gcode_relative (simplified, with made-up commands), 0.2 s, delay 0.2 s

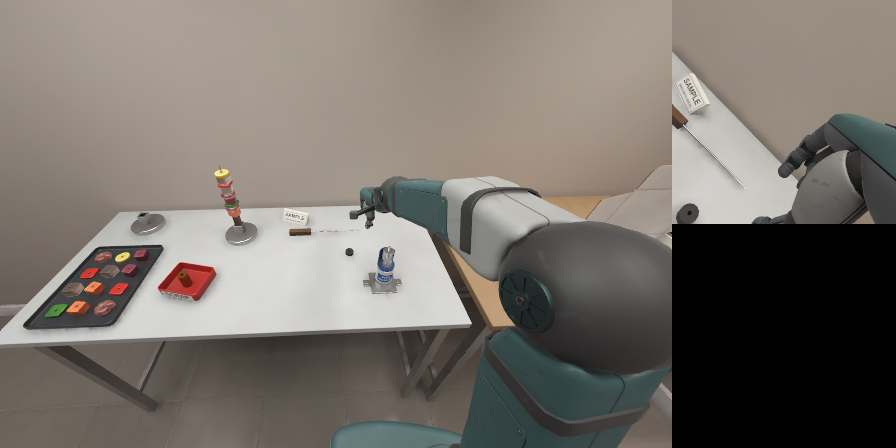R 609 165 1010, 20 5 -98, 94 26 21, 28, tips 15 17 124, 15 77 125, 6 44 74. Base. Camera 24 183 1474, 76 9 -65, 12 -99 0

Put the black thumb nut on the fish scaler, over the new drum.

G91 G1 X7.5 Y7.6 Z-39.3 A-1.3 B4.4 C0.6 S28.7
